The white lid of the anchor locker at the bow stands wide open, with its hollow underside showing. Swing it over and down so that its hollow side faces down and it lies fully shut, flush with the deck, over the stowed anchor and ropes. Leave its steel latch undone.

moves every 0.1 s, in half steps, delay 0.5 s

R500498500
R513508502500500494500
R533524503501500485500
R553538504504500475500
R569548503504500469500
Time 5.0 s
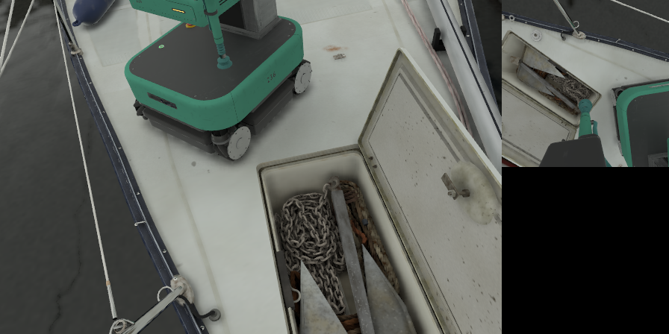C547 R468616431500600500421500561040e444483505

R575552502504500464500
R577552502504500464500
R578552504504500464500
R578552504503500463500
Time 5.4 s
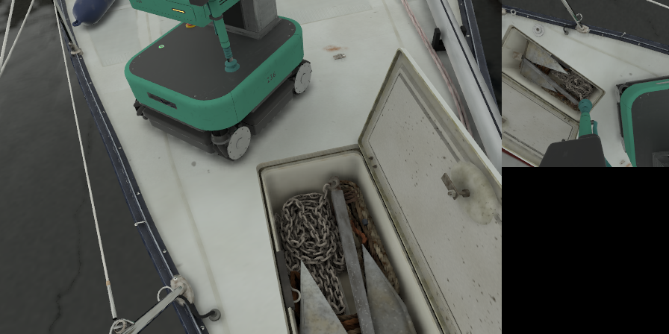C547 R473620431507600501421505561040e444484504

R578552504503500463500
R580550505503502463500
R583550506503502463500
R583550506502500463500
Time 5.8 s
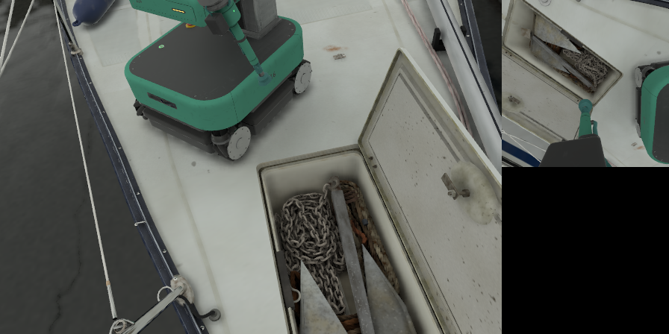C547 R493633432535594506425524562040e446494493

R583548506502500463500
R585546505503502463500
R587546506503502463500
R588546508503502463500
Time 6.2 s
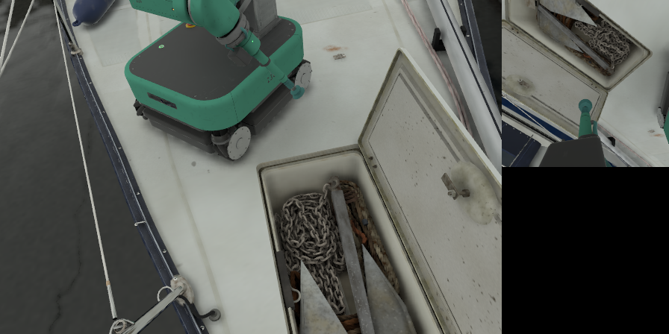C547 R510645433558581509434541563040e449508483

R586544507502500465500
R582540508504500469500
R582536508502502470500
R580534509502502471500
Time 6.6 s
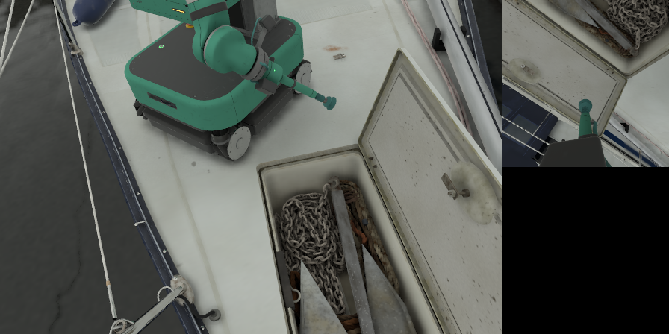C547 R527655434575565511445553565040e452522477

R578532510503502473500
R580530509502502476500
R581528511501502478500
R572522510501502485500
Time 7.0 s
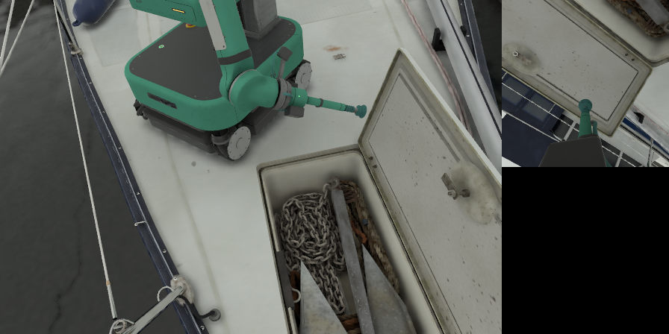C547 R545665435588545513458562566040e459545471

R557516509500502489500
R534508507
R512502504
hold
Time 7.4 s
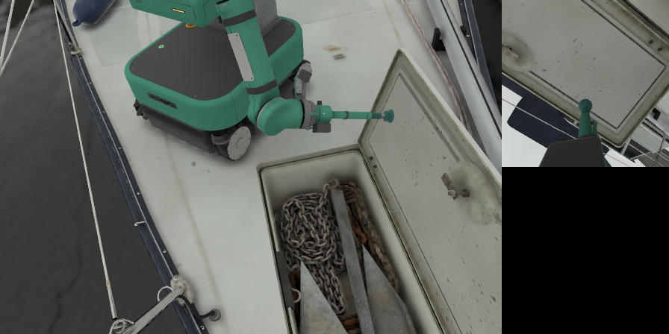C547 R563673437595528514470567568040e467566471

R498498501502500499500
hold
R500498500
hold
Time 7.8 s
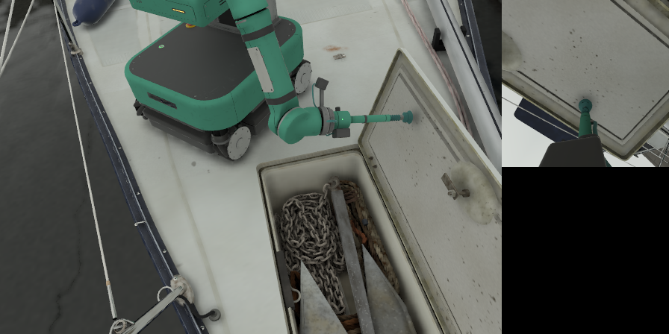C547 R573676438597522513475569568040e474578474

hold
hold
R500496500
hold
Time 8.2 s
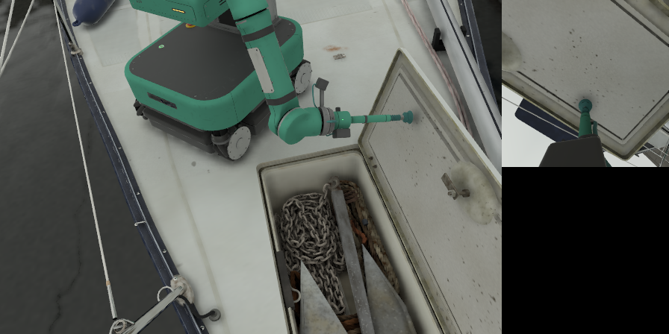C547 R573676438597521513475569569040e474579473

R498496501
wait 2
R518502502500500500460
R534504505
R532504505
R522502503
R516502503
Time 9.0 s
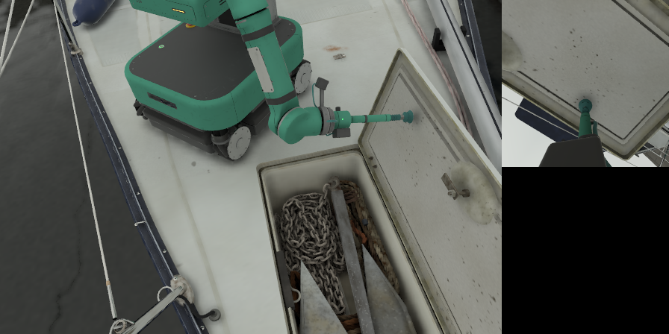C547 R573676438597521513475569569040e474579473

R511500502
hold
hold
R500498500
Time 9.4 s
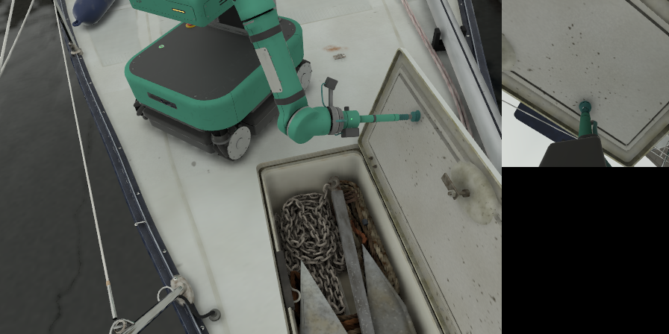C547 R579678439597522514475568569000e476581475

R487496498
R462492495
R438490493
R416492490
R406498487
